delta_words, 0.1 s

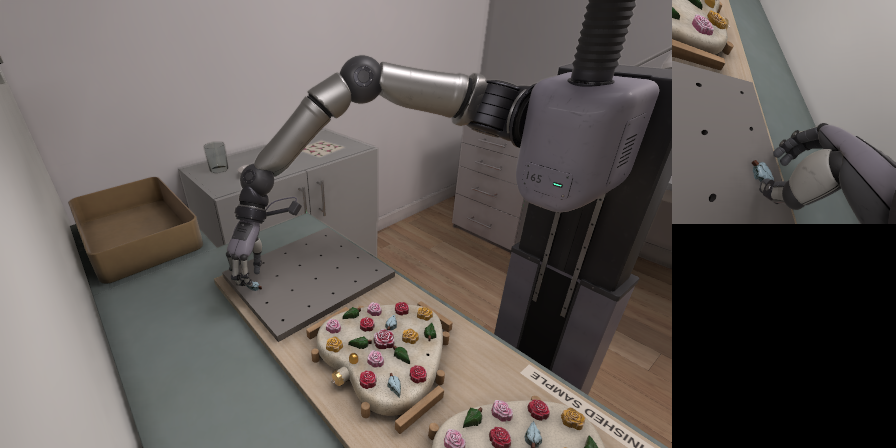R -202 504 658, 0 100 0, -35 0 -94, 28, tips 13 19 104, 20 59 105, 5 59 105, -8 34 55. Base. Camera 569, -2 51 86, 100 5 0

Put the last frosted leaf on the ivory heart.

R left 1 down 9 near 1 open 1t500500500i500500500m500500500r500500500 B500500500
